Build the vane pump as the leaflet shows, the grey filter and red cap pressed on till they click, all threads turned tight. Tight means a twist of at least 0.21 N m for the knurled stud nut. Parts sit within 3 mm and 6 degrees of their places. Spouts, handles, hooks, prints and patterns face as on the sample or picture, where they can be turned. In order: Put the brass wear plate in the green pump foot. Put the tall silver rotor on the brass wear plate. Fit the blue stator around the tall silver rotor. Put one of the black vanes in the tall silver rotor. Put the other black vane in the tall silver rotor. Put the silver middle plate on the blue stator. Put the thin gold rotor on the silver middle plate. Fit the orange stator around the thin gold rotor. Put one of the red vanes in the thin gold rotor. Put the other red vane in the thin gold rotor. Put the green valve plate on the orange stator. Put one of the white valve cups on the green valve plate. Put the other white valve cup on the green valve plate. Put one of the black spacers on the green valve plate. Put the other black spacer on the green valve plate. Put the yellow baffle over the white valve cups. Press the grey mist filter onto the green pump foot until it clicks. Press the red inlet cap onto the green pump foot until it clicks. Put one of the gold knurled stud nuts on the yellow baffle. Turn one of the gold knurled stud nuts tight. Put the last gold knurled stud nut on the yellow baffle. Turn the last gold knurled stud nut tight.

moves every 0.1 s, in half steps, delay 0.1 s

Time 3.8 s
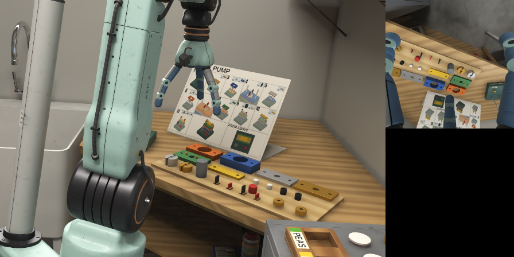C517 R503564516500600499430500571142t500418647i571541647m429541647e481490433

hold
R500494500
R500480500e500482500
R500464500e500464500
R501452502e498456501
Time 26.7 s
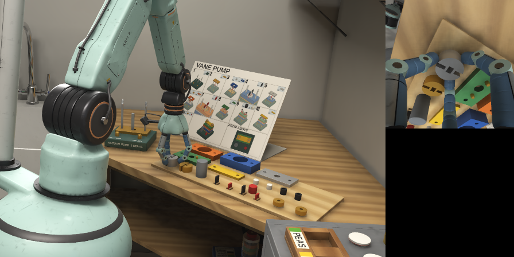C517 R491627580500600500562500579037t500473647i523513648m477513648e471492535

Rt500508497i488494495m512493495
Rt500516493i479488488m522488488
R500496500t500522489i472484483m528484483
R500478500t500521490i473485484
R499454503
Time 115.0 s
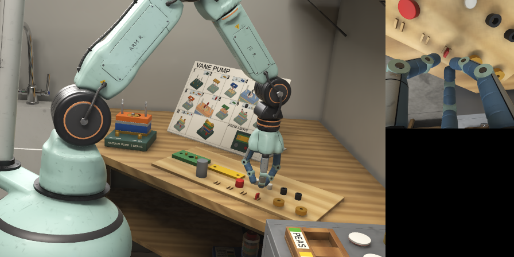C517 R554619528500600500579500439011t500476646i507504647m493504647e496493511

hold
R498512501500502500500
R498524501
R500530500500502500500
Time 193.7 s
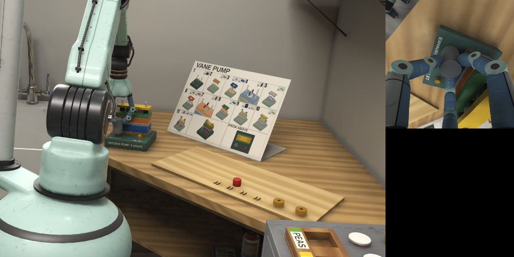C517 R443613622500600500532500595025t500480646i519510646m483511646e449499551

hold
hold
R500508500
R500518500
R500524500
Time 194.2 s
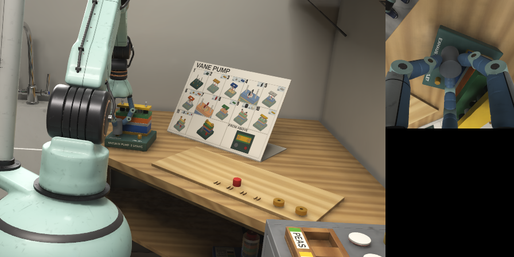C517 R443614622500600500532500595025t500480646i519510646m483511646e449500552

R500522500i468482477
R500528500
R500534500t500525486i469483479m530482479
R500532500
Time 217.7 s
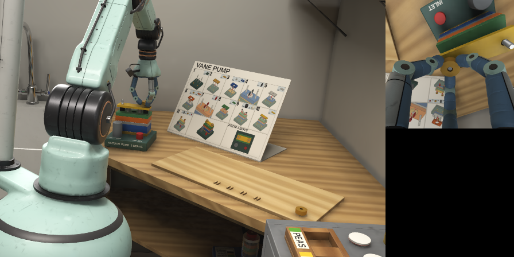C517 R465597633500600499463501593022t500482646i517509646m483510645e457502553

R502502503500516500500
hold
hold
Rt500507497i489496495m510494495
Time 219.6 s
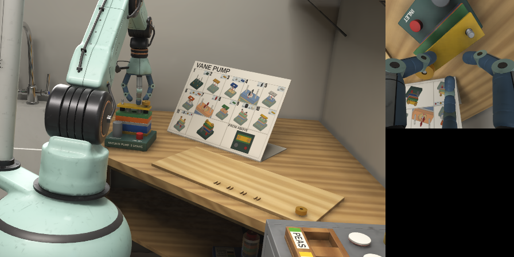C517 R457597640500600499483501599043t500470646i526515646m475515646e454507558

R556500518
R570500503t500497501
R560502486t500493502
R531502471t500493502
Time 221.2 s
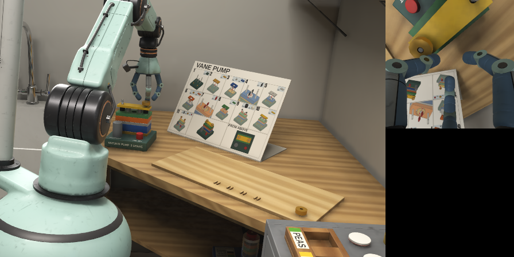C517 R467597645500600499484501599040t500475645i526515646m475515646e458512561

R494498470t500498500
R464498471
R443500480t500501500
R432500496
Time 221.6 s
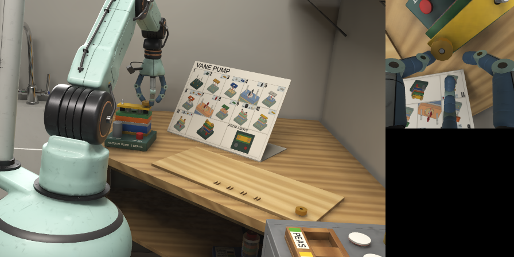C517 R468597639500600499483501599045t500468647i526515646m475515646e458507557

R440500514t500507499
R467500530t500508498
R507502532t500502499
R538502527
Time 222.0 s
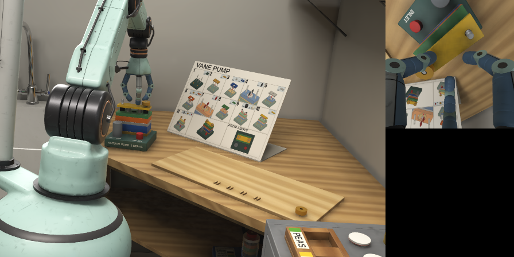C517 R457597640500600499483501599043t500470646i526515646m475515646e454507558

R556500518
R568500504t500497501
R559502487t500493503
R533502473t500493503
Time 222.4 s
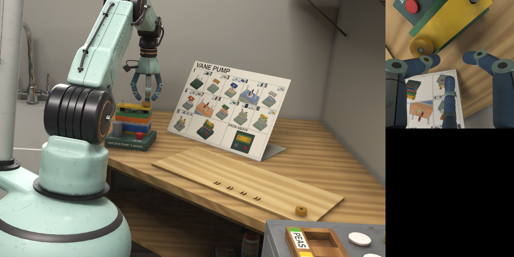C517 R467597645500600499484501599040t500475645i526515646m475515646e458512561

R494498470t500498500
R463500470t500501499
R443500480
R432500496t500503500
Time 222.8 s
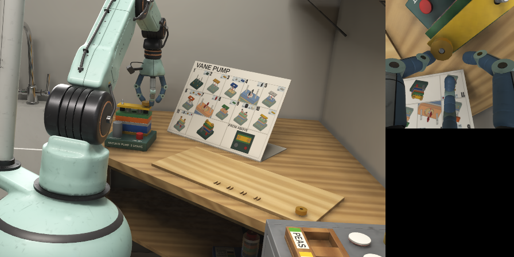C517 R468597639500600499483501599045t500468647i526515646m475515646e458507557

R441500516t500507499
R469500529t500508499
R506502530t500502499
R538502527t500499500
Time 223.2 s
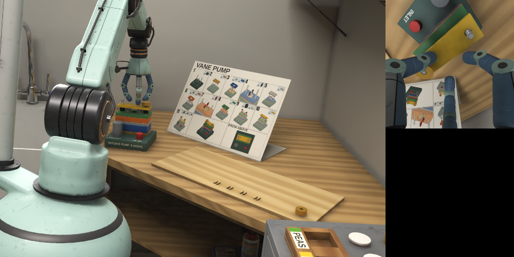C517 R457597640500600499483501599043t500471647i526515646m475515646e454507558

R557500520
R568500504
R559502487t500493502
R533502473t500493502
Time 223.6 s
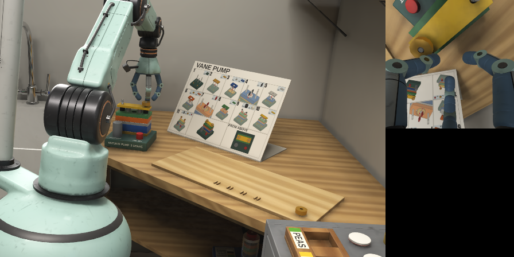C517 R467597645500600499484501599040t500475645i526515646m475515646e458512561

R495498467t500499500
R463500470
R444500482
R432500496t500502500
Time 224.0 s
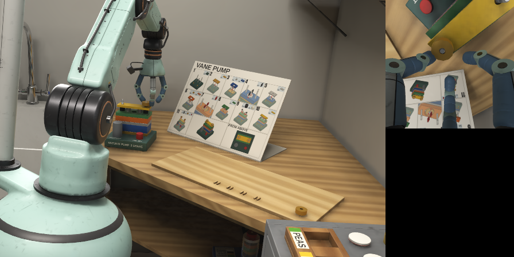C517 R467597638500600499483501599046t500466647i526515646m475515646e457506556

R440500514t500507499
R467500530t500508498
R505502533t500502499
R539502529
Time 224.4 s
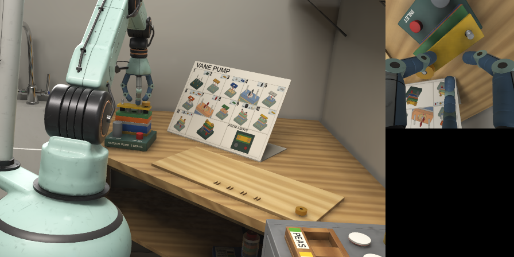C517 R457597640500600499483501599043t500471646i526515646m475515646e454507558

R557500520
R567500503t500497501
R558502485t500494502
R531502471t500493502
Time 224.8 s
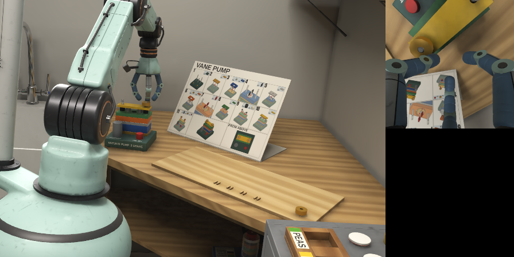C517 R467597645500600499483501599040t500475645i526515646m475515646e458512561

R496500462t500498501
R466502446t500501500
R462502451
R479500473t500501500
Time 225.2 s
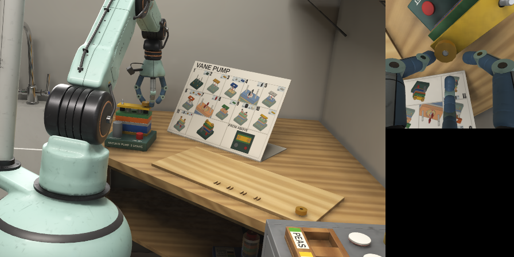C517 R468598636500600499483501599044t500469647i526515646m475515646e458505555

R497500495
hold
hold
R497498517
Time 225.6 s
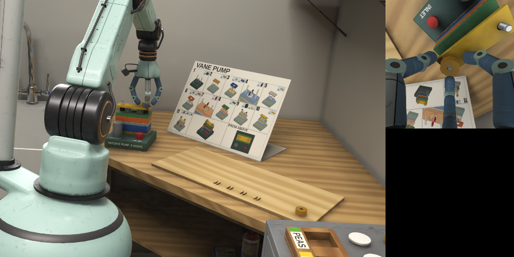C517 R465598633500600499483501599043t500470647i526515646m475515646e457502553

R490496531
R469498529
R452500518
R460500522t500506498
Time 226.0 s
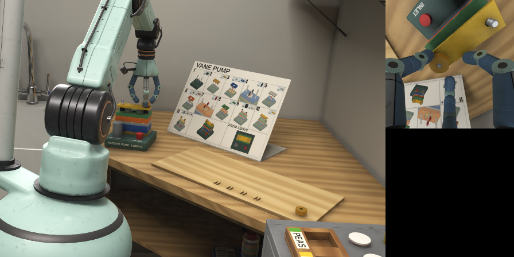C517 R461597637500600499483501599047t500465648i526515646m475515646e455506556

R486500529t500505498
R521500531t500501499
R548500525t500500501
R563502511t500499501
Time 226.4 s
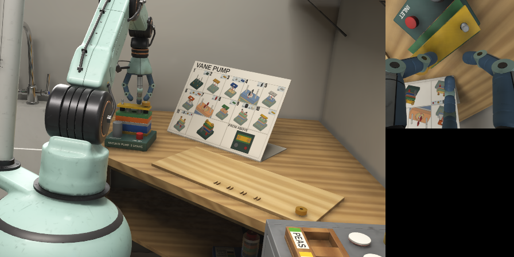C517 R460597644499600499483501599042t500472645i526515646m475515646e456511561

R567502496
R546502479t500493502
R513500469
R479498469t500499500
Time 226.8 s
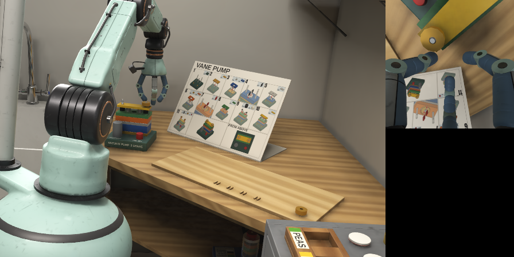C517 R471597643499600499483501599043t500471647i526515646m475515646e460511560

R452498475
R439500488
R431502506t500505499
R452502523t500508498
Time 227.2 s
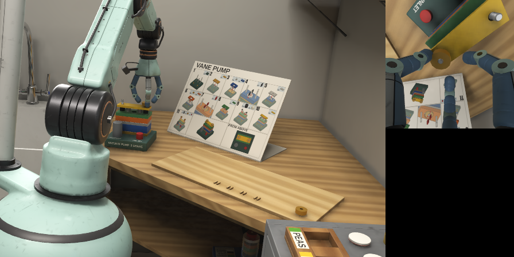C517 R463597637500600499483501599048t500463648i526515646m475515646e456505556

R485500532
R523500530t500501500
R550500524
R561502512
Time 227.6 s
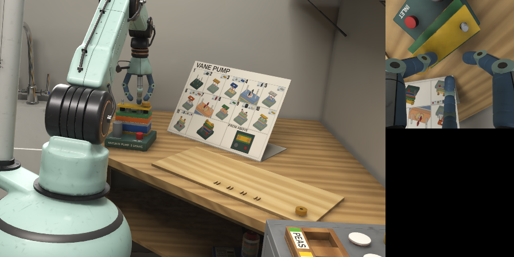C517 R459597643500600499483501599043t500471646i526515646m475515646e454510560

R567502496t500495501
R546502479t500493502
R513498469t500496501
R477498470t500499500
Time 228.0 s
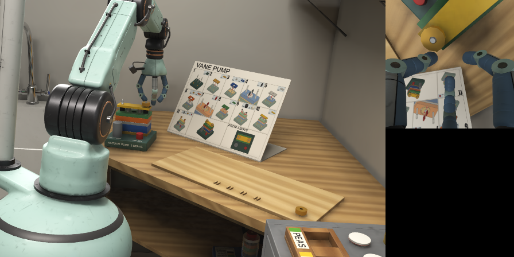C517 R471597643499600499483501599043t500470646i526515646m475515646e460511560

R452500475t500501500
R439500488
R431500506t500505499
R452502523t500508498
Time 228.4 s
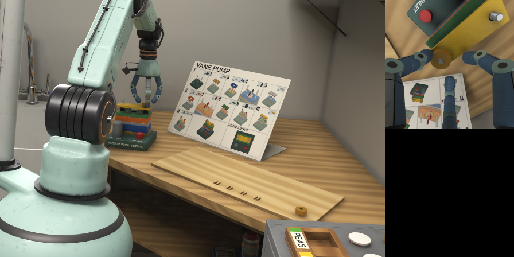C517 R463597637500600499483501599047t500464648i526515646m475515646e456505556

R487502531
R523500530t500501500
R548500525t500499500
R561502512
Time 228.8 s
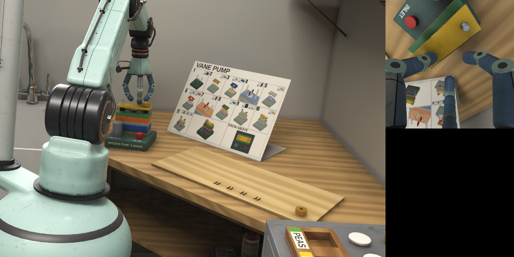C517 R459597643500600499483501599042t500471646i526515646m475515646e455510560

R567502496
R546502479t500493502
R513498469
R477498470t500499500
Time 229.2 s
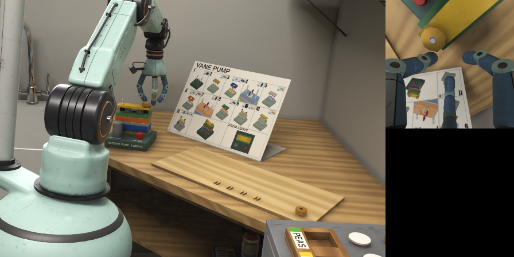C517 R471598643499600499483501599043t500470646i526515646m475515646e460511560

R452500475t500501500
R439500488
R431500506
R451502524t500509498
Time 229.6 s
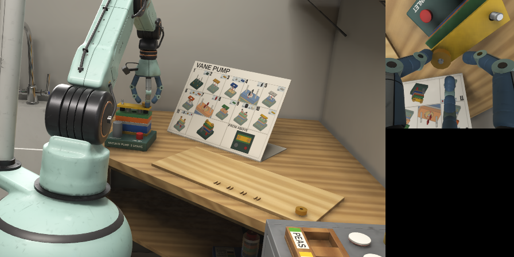C517 R461597637500600499483501599047t500464648i526515646m475515646e455505556

R485502532t500506499
R523500530t500501500
R550500524
R561502512
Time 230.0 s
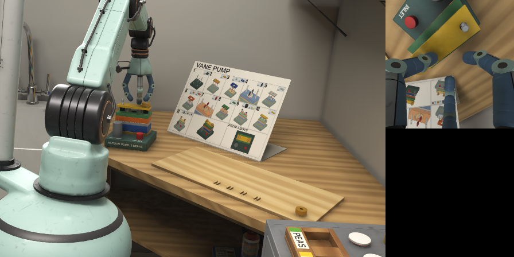C517 R459597643500600499483501599042t500472646i526515646m475515646e454510560

R570502496t500495501
R549502479t500493502
R514500467
R479500451t500499500
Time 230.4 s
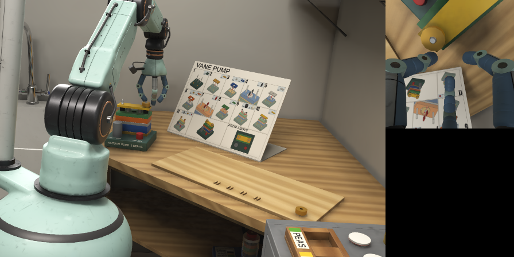C517 R471598643499600499483501599043t500470646i526515646m475515646e460511560

R460500445t500501500
R470500463
R489500488
hold
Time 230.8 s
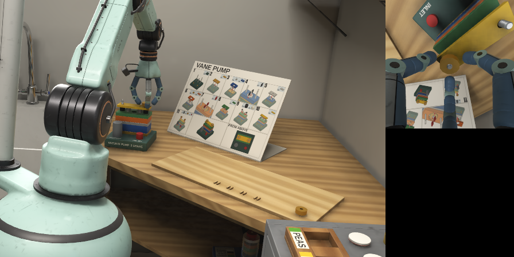C517 R465598633500600500483500599043t500470647i526515646m475515646e457502553

hold
Rt500505500i497498500m504498500
hold
Rt500505500i497498500m504498500
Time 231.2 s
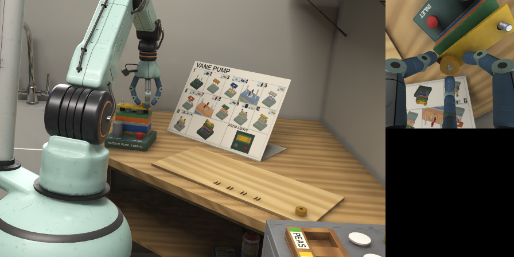C517 R465598633500600499483501599042t500471647i525515646m475514646e457502553

R500500500t500505500i497498500m504498500
Rt500505500i497498500m504498500
Rt500505500i497498500m504498500
Rt500505500i497498500m504498500
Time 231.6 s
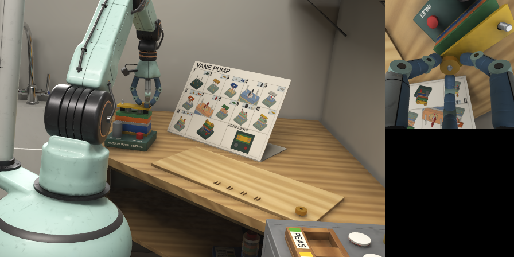C517 R465598633500600499483501599029t500479647i521512646m481511646e457502553

Rt500500499i497498500m504497500
Rt500500499i496498500m500499500
Rt500505498i497498499m503498498
Rt500511496i492496496m509495495
Rt500513495i488493494m514492493
R500500500500506500500t500510496i491495495m511494495
